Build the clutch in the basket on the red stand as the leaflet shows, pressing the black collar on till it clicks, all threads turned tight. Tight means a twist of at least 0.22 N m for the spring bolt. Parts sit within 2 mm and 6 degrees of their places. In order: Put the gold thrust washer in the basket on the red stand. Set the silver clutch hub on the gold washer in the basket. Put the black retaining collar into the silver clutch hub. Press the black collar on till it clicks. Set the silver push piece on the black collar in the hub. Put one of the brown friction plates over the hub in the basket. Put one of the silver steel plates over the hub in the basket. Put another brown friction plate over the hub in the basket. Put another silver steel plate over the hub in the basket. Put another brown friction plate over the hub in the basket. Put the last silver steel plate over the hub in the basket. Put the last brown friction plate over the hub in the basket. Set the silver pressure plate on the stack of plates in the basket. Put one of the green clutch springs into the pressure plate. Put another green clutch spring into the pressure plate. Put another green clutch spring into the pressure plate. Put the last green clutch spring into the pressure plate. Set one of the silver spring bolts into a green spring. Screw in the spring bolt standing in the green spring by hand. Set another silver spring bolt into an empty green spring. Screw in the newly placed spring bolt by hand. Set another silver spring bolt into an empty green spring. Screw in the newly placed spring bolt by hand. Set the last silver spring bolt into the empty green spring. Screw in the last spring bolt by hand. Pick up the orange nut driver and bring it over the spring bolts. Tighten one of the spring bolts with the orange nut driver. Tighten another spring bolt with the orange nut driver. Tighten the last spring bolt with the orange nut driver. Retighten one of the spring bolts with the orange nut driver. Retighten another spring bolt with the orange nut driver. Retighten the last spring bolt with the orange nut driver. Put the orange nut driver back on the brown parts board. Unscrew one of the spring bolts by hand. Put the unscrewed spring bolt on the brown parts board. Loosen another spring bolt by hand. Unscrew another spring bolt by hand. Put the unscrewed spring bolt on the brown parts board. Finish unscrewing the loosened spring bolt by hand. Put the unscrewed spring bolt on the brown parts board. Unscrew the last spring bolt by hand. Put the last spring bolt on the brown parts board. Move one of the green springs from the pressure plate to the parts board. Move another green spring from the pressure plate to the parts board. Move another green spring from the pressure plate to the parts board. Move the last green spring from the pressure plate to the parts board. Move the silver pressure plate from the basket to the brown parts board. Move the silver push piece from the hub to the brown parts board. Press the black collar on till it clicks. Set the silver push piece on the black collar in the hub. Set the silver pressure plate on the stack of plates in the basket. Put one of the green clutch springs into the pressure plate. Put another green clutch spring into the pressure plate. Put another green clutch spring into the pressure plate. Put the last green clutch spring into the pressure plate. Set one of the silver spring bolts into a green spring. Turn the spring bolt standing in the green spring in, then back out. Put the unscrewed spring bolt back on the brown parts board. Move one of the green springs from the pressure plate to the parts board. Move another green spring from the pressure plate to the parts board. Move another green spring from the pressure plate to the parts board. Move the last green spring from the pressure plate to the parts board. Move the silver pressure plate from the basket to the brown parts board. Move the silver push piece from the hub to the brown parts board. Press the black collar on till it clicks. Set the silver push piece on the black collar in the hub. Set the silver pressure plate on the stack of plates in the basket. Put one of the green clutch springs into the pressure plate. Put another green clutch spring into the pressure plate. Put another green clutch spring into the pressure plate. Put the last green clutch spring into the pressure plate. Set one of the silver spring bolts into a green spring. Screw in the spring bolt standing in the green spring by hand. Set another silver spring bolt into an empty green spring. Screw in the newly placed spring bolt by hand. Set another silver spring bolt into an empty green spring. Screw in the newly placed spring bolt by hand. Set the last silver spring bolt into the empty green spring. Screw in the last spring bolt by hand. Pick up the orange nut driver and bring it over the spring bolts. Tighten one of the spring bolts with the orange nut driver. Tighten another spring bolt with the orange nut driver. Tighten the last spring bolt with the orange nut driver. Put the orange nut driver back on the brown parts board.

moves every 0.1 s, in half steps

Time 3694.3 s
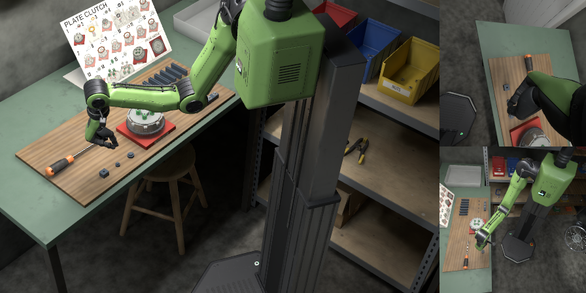C543 R430822595556581518418557501000t514539624i519550625m506544569r490541560e491783614

Ri500502500 B500500587
Ri500502500 B500500586
Ri500502500 B500500584
Ri500502500 B500500581
Ri500502500 B500500578
